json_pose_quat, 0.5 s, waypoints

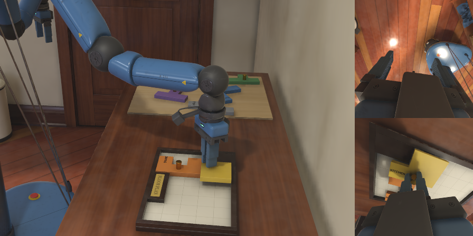R 308 -705 800, 0 0 -100, -19 -98 0, 15. L 325 486 843, 0 0 -100, 0 -100 0, 94. Base. Camera -372 -1491 1424, 53 73 -44, 81 -58 2
{"right": {"position": [0.308, -0.705, 0.800], "rotation": [0.000, 0.995, -0.097, 0.001], "gripper": 0.015}, "left": {"position": [0.325, 0.486, 0.843], "rotation": [0.000, -1.000, 0.000, 0.000], "gripper": 0.094}, "base": [0.000, 0.000, 0.000]}

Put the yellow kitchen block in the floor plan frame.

{"right": {"position": [0.309, -0.706, 0.790], "rotation": [-0.002, 0.995, -0.098, -0.003], "gripper": 0.000}}
